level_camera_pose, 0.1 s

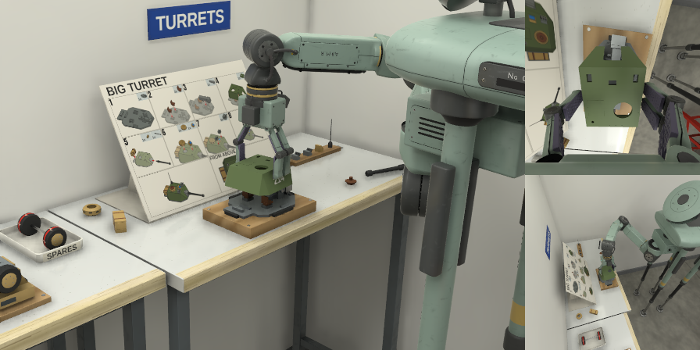R 5 500 1417, 0 100 0, 80 0 -60, 93. Base. Camera 612, 1 34 94, 100 -2 0
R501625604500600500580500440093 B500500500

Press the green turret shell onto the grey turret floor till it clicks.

R503627606500600500574500433084
